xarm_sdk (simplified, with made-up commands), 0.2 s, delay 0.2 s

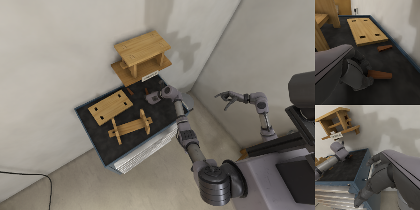R 442 -155 158, -17 78 -61, 97 24 4, 62, tips 15 -7 124, 25 97 126, 5 43 74, -11 40 67, -27 37 59. L 668 288 22, 61 7 -79, 33 -93 17, 6, tips 13 -32 124, 22 -62 125, 5 -44 71, -11 -40 62, -27 -38 56. Base. Camera 111 476 1001, 42 -21 -88, -25 -96 11
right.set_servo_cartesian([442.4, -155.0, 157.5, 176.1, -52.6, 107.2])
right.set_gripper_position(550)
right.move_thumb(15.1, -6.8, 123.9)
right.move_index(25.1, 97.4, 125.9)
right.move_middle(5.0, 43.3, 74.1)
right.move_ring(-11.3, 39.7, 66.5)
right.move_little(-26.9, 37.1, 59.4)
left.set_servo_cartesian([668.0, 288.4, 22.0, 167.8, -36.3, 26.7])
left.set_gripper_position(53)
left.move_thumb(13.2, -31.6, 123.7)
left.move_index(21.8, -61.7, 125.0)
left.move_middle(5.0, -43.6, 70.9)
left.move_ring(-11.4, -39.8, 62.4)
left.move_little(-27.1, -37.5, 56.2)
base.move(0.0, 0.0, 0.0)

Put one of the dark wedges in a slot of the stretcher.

right.set_servo_cartesian([475.7, -166.6, 151.1, 163.8, -44.3, 118.1])
right.set_gripper_position(394)
right.move_thumb(15.2, 3.9, 124.4)
right.move_index(23.5, 81.2, 125.8)
right.move_middle(5.0, 44.1, 74.7)
right.move_ring(-11.2, 39.7, 66.4)
right.move_little(-26.9, 37.1, 59.3)
left.set_servo_cartesian([665.1, 314.2, 56.6, 171.1, -40.4, 12.5])
left.set_gripper_position(0)
left.move_thumb(17.1, -39.8, 121.6)
left.move_index(20.8, -53.7, 122.0)
left.move_middle(5.0, -43.6, 65.9)
left.move_ring(-11.4, -40.8, 57.4)
left.move_little(-27.1, -38.0, 53.0)
base.move(0.0, 0.1, 0.0)
